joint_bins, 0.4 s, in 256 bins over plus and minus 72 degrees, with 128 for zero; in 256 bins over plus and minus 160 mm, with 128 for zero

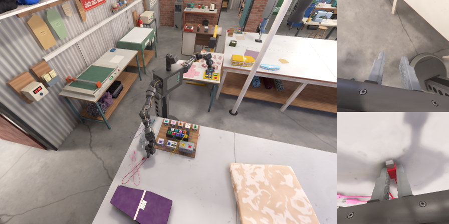R joints 60 58 -66 40 -62 -29 -36, 511 -754 896, 7 -42 -91, 99 17 0, 14. L joints 98 107 -73 127 -79 18 86, 334 523 1165, 46 -27 -85, -50 -87 0, 27. Torso joints 833. Base. Camera 1160 -1067 2391, -48 45 -75, 69 72 -1

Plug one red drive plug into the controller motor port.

133 136 132 141 118 126 133 0 128 128 128 128 128 128 128 62 128 128 128 128
